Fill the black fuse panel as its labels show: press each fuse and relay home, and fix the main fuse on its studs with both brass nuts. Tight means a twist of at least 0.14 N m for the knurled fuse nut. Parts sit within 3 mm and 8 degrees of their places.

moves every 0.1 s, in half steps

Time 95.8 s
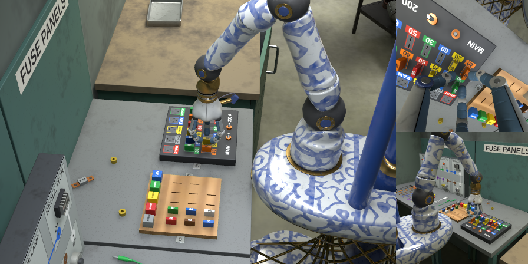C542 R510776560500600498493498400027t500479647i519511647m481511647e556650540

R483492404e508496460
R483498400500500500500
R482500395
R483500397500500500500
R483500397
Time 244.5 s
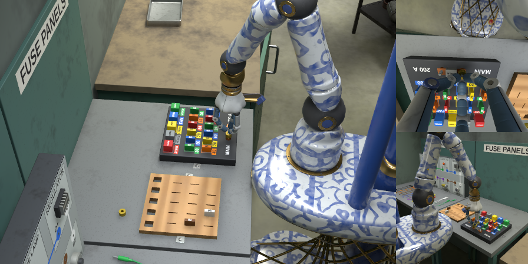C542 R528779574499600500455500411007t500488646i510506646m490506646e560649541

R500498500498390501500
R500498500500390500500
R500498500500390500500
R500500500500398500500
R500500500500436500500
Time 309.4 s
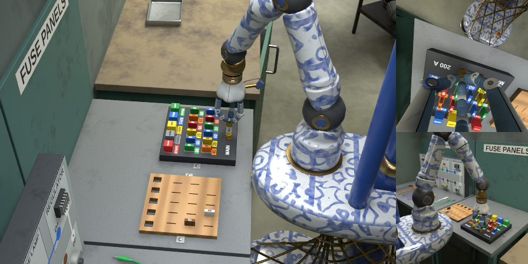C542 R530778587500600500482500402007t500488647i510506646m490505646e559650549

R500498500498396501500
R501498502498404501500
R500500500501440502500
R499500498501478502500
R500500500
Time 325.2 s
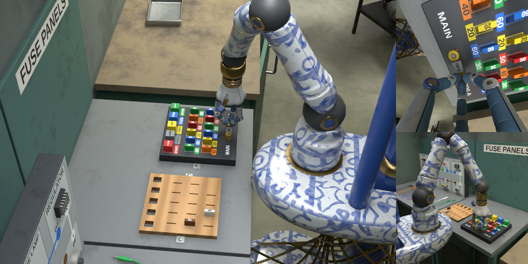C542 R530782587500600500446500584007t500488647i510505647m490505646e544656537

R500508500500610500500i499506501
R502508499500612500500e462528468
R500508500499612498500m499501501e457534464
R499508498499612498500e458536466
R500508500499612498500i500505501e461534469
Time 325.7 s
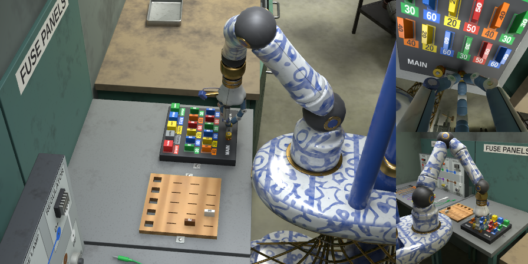C542 R530782587500600500543500590007t500488647i509506647m491506646e536663529

R500508500502604499500t500497500i503506501m495502502e465532471
R500504497500566500500t500490500i508509501m489505502e479520481
R499498498500526500500t500489500i509506501m487505502
Rt500493500i506500500
R500500500t500499500i502497499m498500499
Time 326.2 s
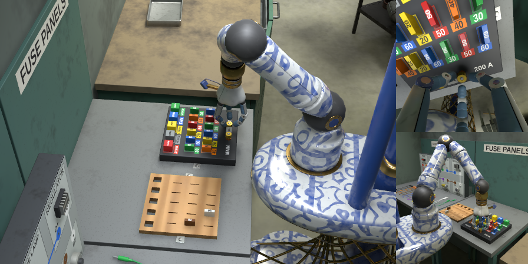C542 R530782587500600500581500559028t500478647i517514648m480511648e531667524

R500504500i500496499m502499499
R500504500t500503500i497496499m505497499
R500504500t500505500i496497500m506497499
R500504500t500505500i496497500m505497500
Rt500505500i496498500m505497500
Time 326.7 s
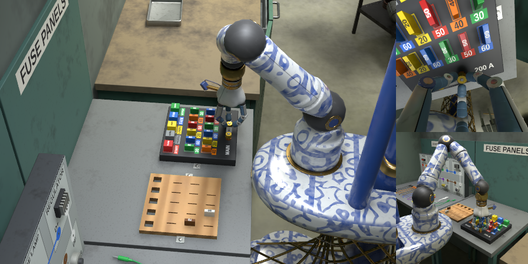C542 R529783587500600500581500559018t500483647i514508647m485508647e531667524

Rt500505500i495497500m505497500
Rt500501500i498499499m502499499
R500502500500506500500t500510495i487492492m513492492
R500504500500530500500t500519488i475486482m525486482
R500504500500556500500t500525483i469482474m531482474
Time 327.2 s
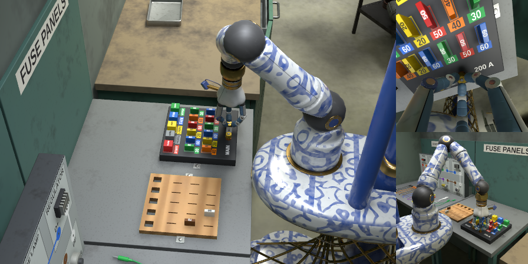C542 R530783587500600500586500551009t500487646i510506645m490507645e530668524

R500506500500572500500t500520488i476486482m525485481
R500508500500576500500i475486481m525485480
R500510500500576500500t500518489i474486480m525484479
R498510501500574500500t500518488i473486479m526483478e474534484
R500512503500574500500t500519488i472486478
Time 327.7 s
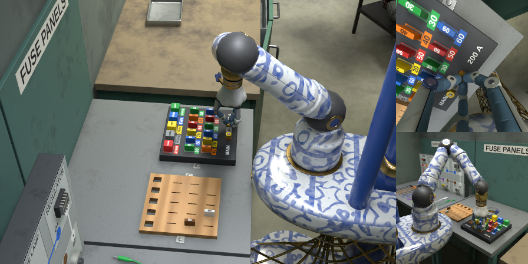C542 R530783586499600500599501487006t500490644i511504645m493508645e526674520

R500514503500576497500
R501514504499576498500
R501516504499572498500
R502516503499546498500
R502516503500520497500
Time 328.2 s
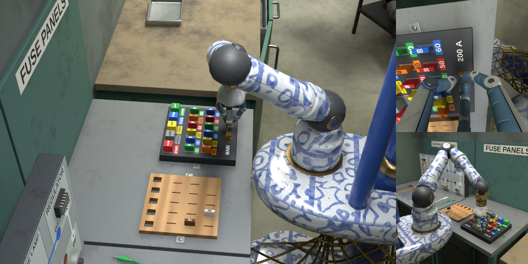C542 R529783586499600500576500435007t500491643i513501645m495512644e522679517

hold
R504516502500502500500
hold
hold
R501508502m523479478
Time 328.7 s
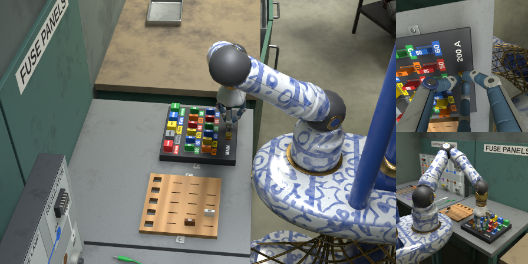C542 R529783586499600500574501433007t500491643i513501645m495512644e522679516

R500502500t500511493i476493485m516484485
R500496500t500498500i492502496m501493496e498506497
R501494502500494500500t500489503i504509501m489500501
R501492502500462500500t500487504i506511502m486501503
R500494500500428500500i508510503m486503503
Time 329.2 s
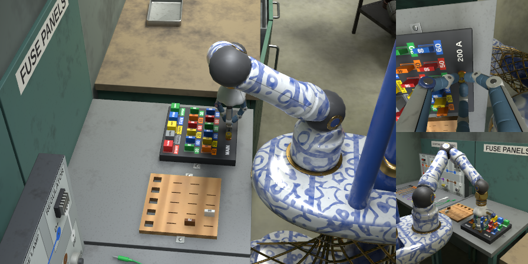C542 R530782586500600500581500442017t500483645i515507645m488510645e523678516

R500498500500412500500t500496501i504504502m493501502
R500500500500408500500m498499500e519470520
R500500500500408500500i500499500
R500500500500410500500
R500500500498410501500
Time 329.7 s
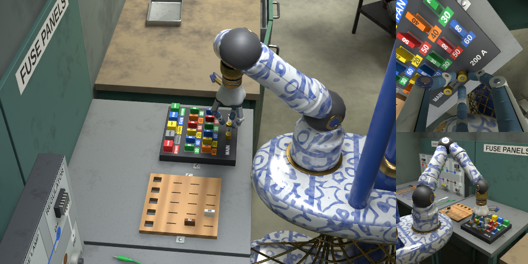C542 R529781586500600500598500521027t500479646i519511647m481511647e529669521

R500500500498414501500e523474523
R500498500500444500500
hold
R500500500
hold
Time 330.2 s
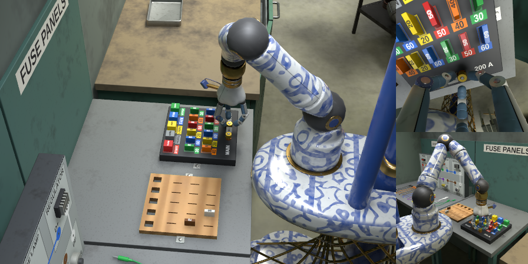C542 R529781586500600500581500558027t500479646i519511647m481511646e532666524

Rt500501500i498499500m502499500
R500506500500500500500t500506498i492496497m507496497
R501510502t500502500i498499500m502499500
R501510502t500504500i496498500m503498500
R500506500i498499501
Rt500504501i496498501m503498501
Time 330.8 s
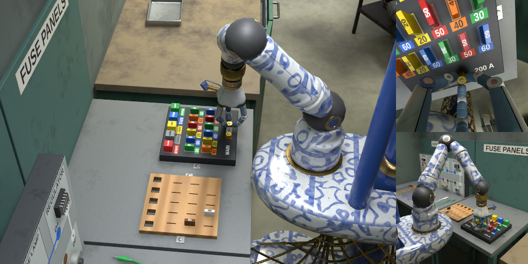C542 R530783587500600500581500559017t500483646i514508646m485508646e531667525

Rt500504500i496498500m503498500
Rt500505497i492495495m507496496
R500502500500504500500t500515491i480488486m519489487
R500502500500530500500t500523485i471483476m529484477
R500502500500558500500t500523485i471483476m529484477
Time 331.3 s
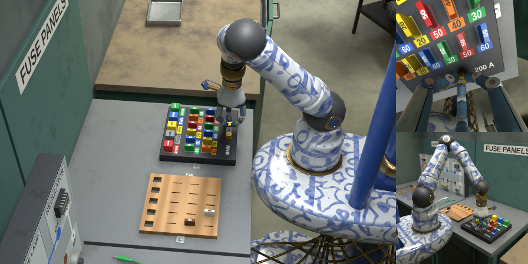C542 R530783587500600500586500551009t500487645i511506645m489505644e531667525

R501506502500572500500t500520488i474486480m524488483
R498508501500574500500i473487480m524487482
R500510503499574498500t500517489i472487479m524485481e471534484
R500512503499576498500t500518489i470488478m524484480
R500514503500576497500
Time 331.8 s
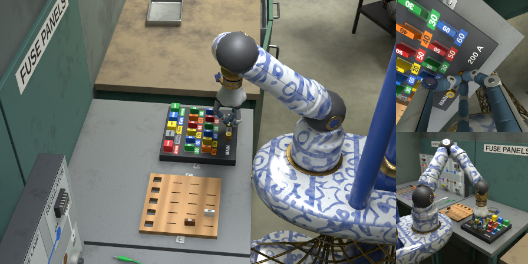C542 R530783586499600500599501488007t500490643i514500645m493509644e526673520

R501514504502576499500
R502516506502578499500
R503516505499572498500
R503516505499546498500
R505516504
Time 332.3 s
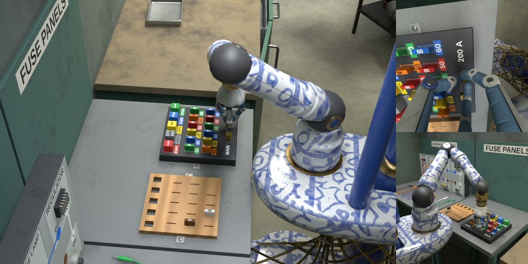C542 R529783587499600500575501434008t500492642i514497644m498514643e523678517

hold
hold
R505516504499516498500e484520502
R505516504499532498500
R507514503500538497500
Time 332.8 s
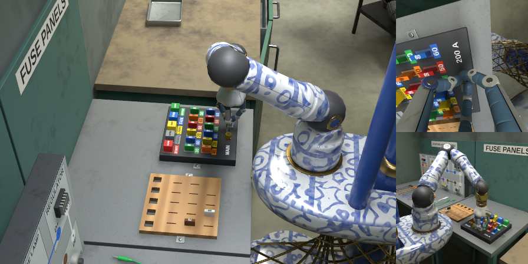C542 R529783587499600500566501425008t500493641i513496643m499515643e521680517

R507514503500536497500
R508514501499522498500
hold
hold
R506508498499502498500t500512494i476493483m513481485
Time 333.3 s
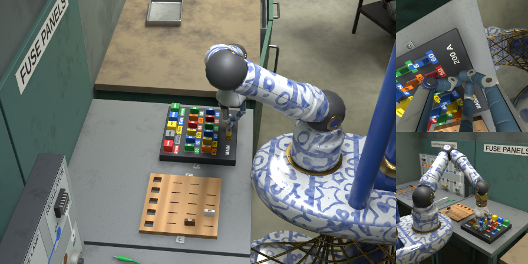C542 R529783587499600500553501415008t500493641i512495643m502515641e521682516

R503502498t500502499i487499492m503487493
R502498496t500490504i502507501m488496503
R503496498t500489505i506510503m483499506
R502484499t500483505i512514504m476504508
R499468498t500483503i513516503m474507506
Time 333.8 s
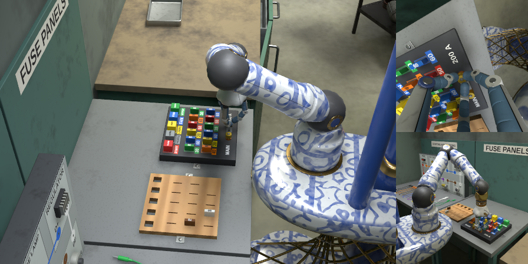C542 R530782587499600500553500415018t500482646i517504645m490511644e522681515

R500444500t500485501i512513501m479506502
R500424500m489505500
R498412501t500496500m496502500e529478472
R498406501
R500412500
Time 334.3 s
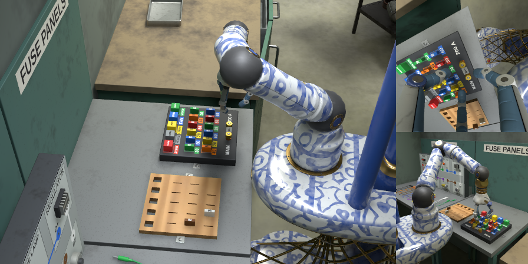C542 R529761586499600500553501415050t500467647i529516646m471516646e529675508

R500422500
R500444500
R500464500
R500482500
hold
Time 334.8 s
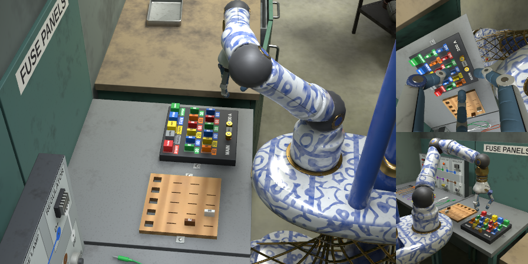C542 R530748586500600500553500415050t500467647i529517646m471516647e533672506

hold
hold
hold
hold
hold
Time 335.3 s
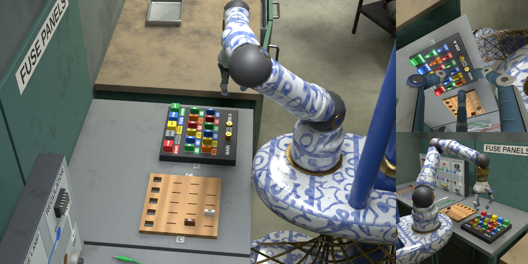C542 R530748586500600500553500415050t500467647i529517646m471516647e533672506

hold
hold
hold
hold
hold
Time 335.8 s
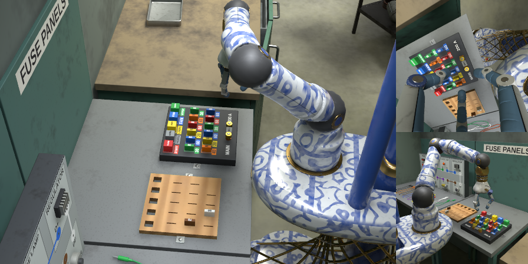C542 R530748586500600500553500415050t500467647i529517646m471516647e533672506

done
